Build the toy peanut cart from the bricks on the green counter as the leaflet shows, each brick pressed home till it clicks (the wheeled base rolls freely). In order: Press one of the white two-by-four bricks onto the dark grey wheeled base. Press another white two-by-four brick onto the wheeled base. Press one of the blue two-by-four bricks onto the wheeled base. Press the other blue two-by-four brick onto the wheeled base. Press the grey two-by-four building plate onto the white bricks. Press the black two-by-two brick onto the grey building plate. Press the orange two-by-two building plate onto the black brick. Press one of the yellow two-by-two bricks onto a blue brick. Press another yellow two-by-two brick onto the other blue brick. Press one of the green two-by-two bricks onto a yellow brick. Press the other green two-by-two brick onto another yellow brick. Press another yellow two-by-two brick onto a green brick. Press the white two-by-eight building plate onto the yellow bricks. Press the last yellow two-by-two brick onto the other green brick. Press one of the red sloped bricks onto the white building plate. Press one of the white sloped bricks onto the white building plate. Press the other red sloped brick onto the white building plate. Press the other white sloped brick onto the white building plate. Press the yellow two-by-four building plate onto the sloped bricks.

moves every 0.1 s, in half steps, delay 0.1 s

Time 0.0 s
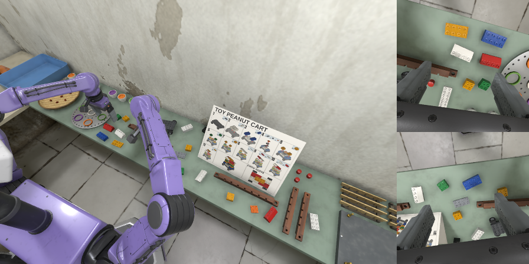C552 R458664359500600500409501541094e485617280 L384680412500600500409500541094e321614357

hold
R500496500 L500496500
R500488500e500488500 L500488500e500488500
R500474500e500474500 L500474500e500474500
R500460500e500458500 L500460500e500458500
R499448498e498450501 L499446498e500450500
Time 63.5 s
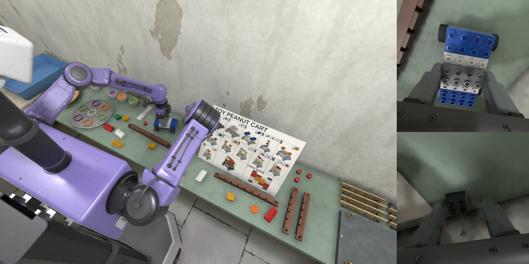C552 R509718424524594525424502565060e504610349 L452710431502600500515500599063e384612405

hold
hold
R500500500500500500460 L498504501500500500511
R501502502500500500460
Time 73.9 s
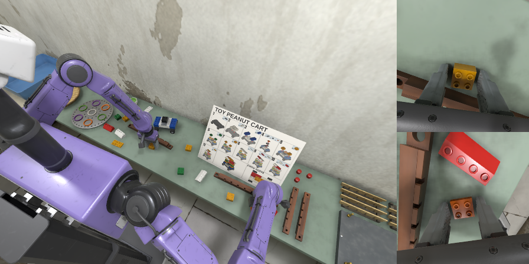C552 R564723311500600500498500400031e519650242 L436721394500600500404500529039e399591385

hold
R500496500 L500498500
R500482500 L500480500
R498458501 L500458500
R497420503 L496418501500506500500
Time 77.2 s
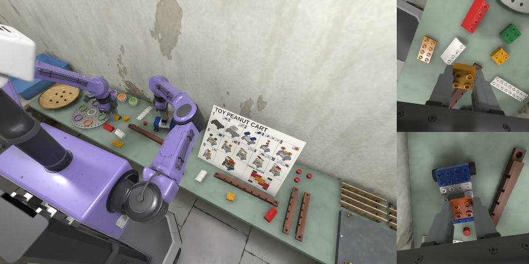C552 R453697429500600499486499401031e492622357 L386693422500600500515500599031e323591393

R502516506502500499500
hold
hold
hold
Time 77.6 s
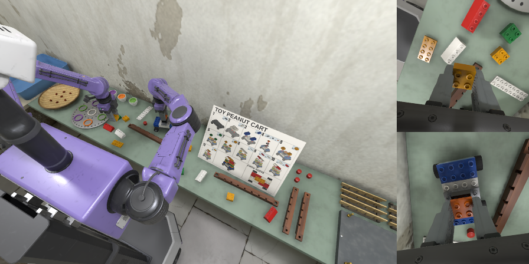C552 R452701431500600500485500401031e489624359 L386693422500600500515500599031e323591393

R500504500
R500506500
R500510500
R500510500501500497500
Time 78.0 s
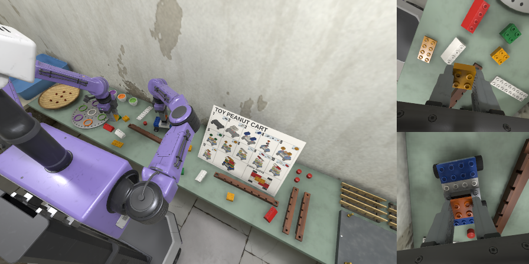C552 R452701431500600500485500401031e489625359 L386693422500600500515500599031e323591393

R500516500
R500522500
R502530499500500500500
R502532499
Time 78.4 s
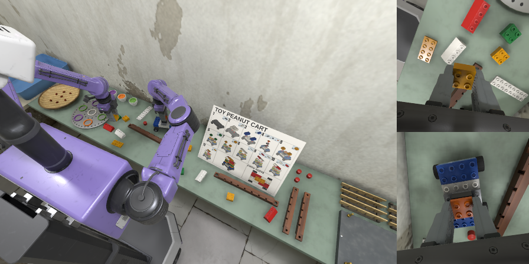C552 R451703431501600501485501401031e488625359 L386693422500600500515500599031e323591393

R504518499
R502506499
R502502499
hold
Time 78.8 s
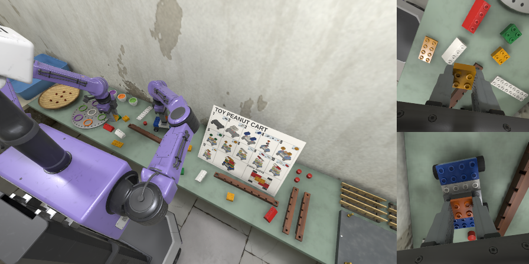C552 R451704431501600502485502401031e488626359 L386693422500600500515500599031e323591393

hold
hold
hold
R502502499498500501511
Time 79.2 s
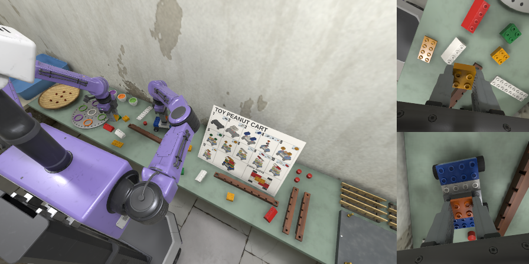C552 R451704431501600501485502401031e489625359 L386693422500600500515500599031e323591393

hold
hold
hold
R499490498 L509498501
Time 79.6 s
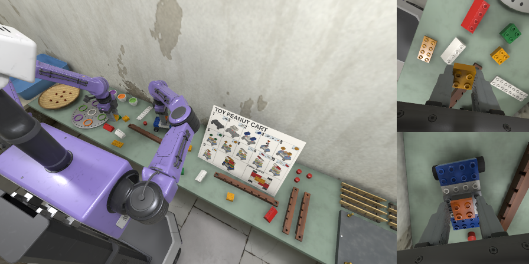C552 R452704431500600501485501401042e489626359 L386693422500600500515500599031e323591393

R501474497 L525496505
R515460482e532474488 L554494512
R540456454e570460469 L591492521
R567464422500502500504e602452451 L624490526
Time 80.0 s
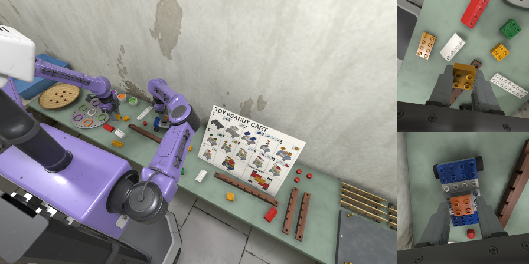C552 R452700430500600501485501401042e490623358 L390693423500600500515500599031e327590395

R587478399500504500500e617450431 L645488527
R597492383498506501500e620460416 L651490527
R598502379498506501500e614472405 L652494529
R597506377498506501500e606482397 L644504530
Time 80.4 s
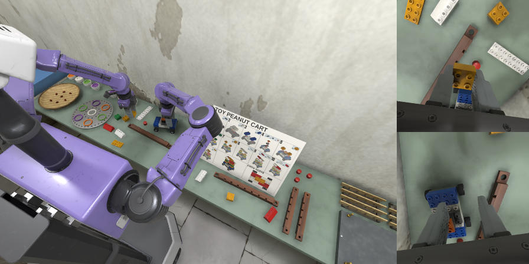C552 R465696415501600502483502401046e509615347 L413691428499600499515501599031e348590401

R597510377498506501500e595490390 L632518527
R598510379498506501500e588498380 L601530520
R598510379496506501500e579508372 L561538512
R598510379496506499500e568514365 L523534507
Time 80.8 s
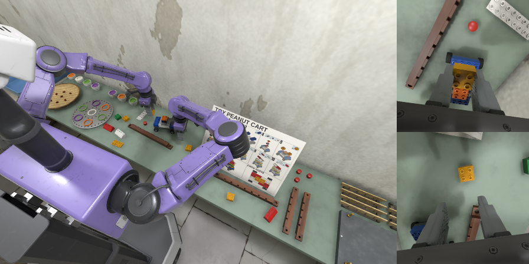C552 R483697393500600502480502402046e527612327 L436693432499600499515501599031e369598404

R597510377497506499500e558520351 L503522503
R595510377497506499500e546532341
R598510379498506501500
R600512378498506501500
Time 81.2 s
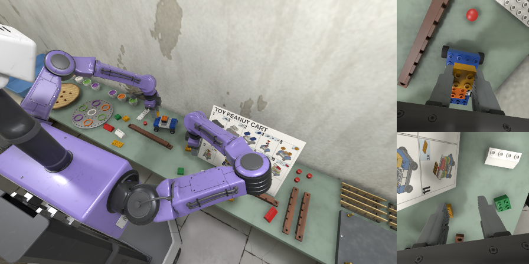C552 R500698372500600501476501403046e538616301 L439698433500600500515500599031e372601405

R600512380498506501500
R596512379497506499500
R596510379497506499500e448592338
R594512382e432588352
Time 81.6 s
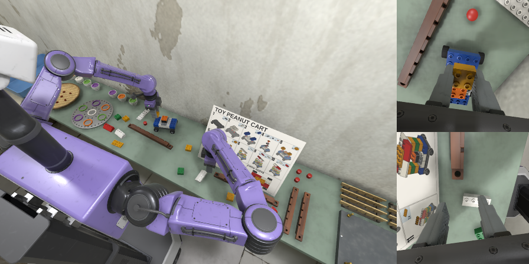C552 R517700350500600501472501404046e537628270 L440698433500600500515500599031e372601405

R595512384497504499500e423574376
R582512400497504499500 L500500500
R562508424
R537506452
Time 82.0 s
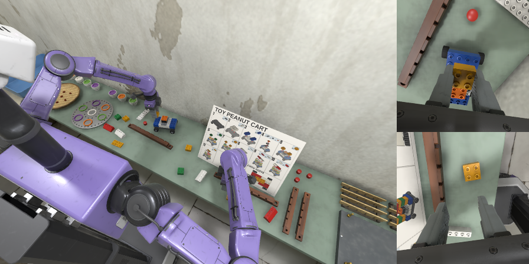C552 R533702330499600501470501405046e524642247 L440698433500600500515500599031e372601405

R518502477
hold
hold
hold
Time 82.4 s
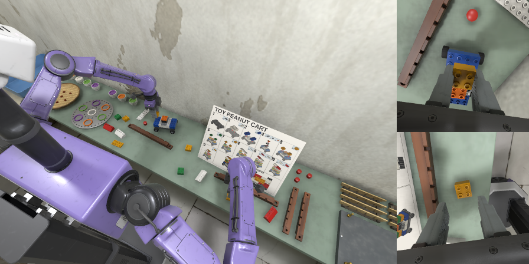C552 R538702324500600500469500405046e520645242 L439698433500600500515500599031e372601405

L500516500
L497534499
L497548499
R500504500 L498548501
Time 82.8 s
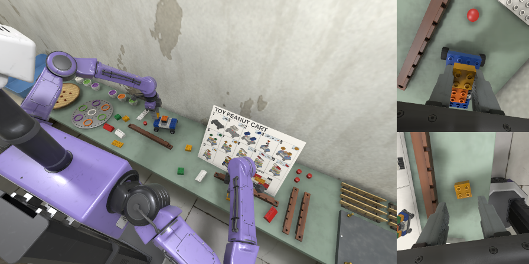C552 R538702324500600500469500405046e520645242 L439701433500600500515500599031e373602405

R501522497 L500536500
R501542497 L500524500
R501556497 L500520500
R499560498 L500522500
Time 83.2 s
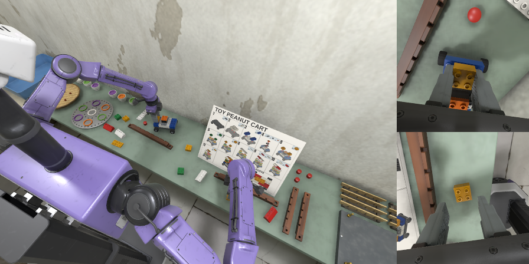C552 R538707324500600500469500405046e520645242 L439708433500600500515500599031e375605406

R500556500 L498530501
R501552502 L498532501
R501546504 L496518501
R501540504 L496506501e492504502
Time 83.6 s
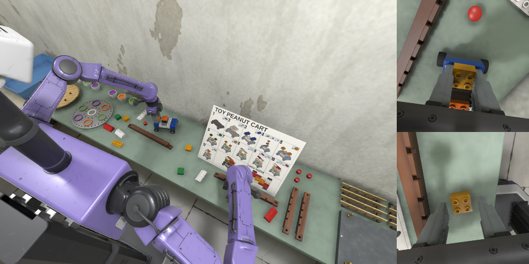C552 R538717323500600500469500405046e521645243 L440708433501600500515499599031e376607406

R501526504 L496502501
L498502501
hold
R498498501
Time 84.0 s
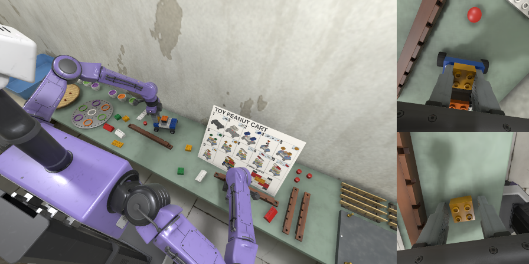C552 R538721324500600500469500405046e522645244 L439708433500600500515500599031e374607407

hold
R501500502500498500460 L500502500500502500511
R501500502500498500460
R500500500500500500469
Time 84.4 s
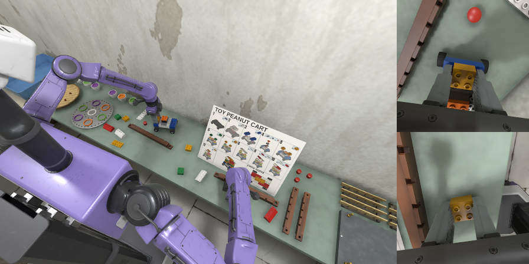C552 R538721324500600500470500405031e522645244 L439709433500600500515500599042e374607407

hold
R500498500 L500496500
R500482500 L500484500
R500462500 L498468501
R498424501e490502488 L490448503
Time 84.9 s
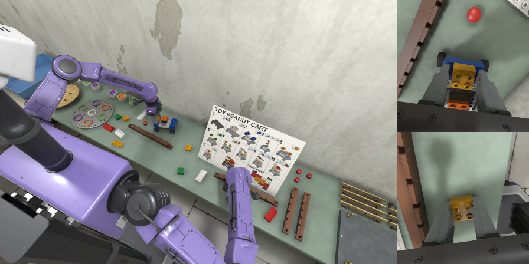C552 R538720324500600500470500405031e522645244 L439708433500600500516500599042e374606407

R492392507500498500500e494500494 L477436505498504501500
R478378528 L441446513500512500500
R459382555498496501500 L404466520500522500504
R437406585498496501500 L374490527500530500500e388488504
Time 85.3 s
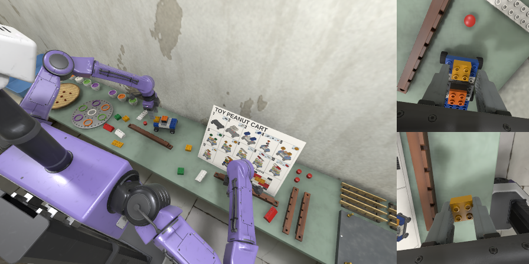C552 R537704325500600501470501405031e521645243 L435698434500600500518500598042e369600406

R421434607498494501500 L364502533498536501500e379504503
R412462618 L360512534498540501500e378516499
R411480621500494500500 L359516532501542502500e382522492
R409490623 L360518530501542502500e386526484
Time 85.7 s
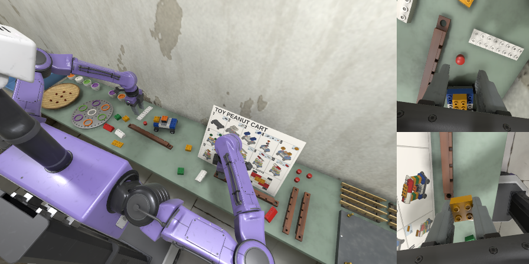C552 R525691343500600499473499404031e533633260 L412697440501600500538500593042e348599406

R409496623503494501500 L360520530501540502500e390532478
R407498624503494501500 L365518531500534500500e399534473
R408500626503494501500 L375518529500528500500e411532470
R408498626503494501500 L402514521501520502500e435526475
